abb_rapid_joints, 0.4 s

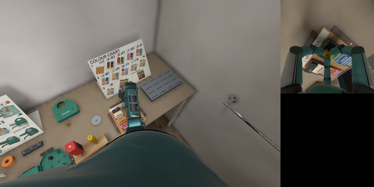R joints -18 21 74 19 -67 145, 509 162 31, -7 -8 -99, -64 -76 11, 18, tips 0 -18 135, 16 9 135, -14 8 135. Torso joints 809. Base. Head 9 57. Camera 99 12 831, 53 8 -84, 15 -99 0
MoveAbsJ [-17.6,21.1,74.4,18.9,-67.0,144.8], vmax, fine, tool0;
g_MoveTo 18.5;
Set_thumb [0.0,-17.9,135.4];
Set_index [15.6,9.0,135.4];
Set_middle [-14.5,8.3,135.0];
Set_torso [809.5];
Set_base [0.0,0.0,0.0];
Set_head [8.9,57.3];

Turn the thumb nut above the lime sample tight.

MoveAbsJ [-19.4,19.7,76.5,9.0,-62.9,163.7], vmax, fine, tool0;
g_MoveTo 3.4;
Set_thumb [0.0,-6.7,127.7];
Set_index [1.0,0.1,124.8];
Set_middle [0.5,-0.7,123.0];
Set_head [8.7,57.3];
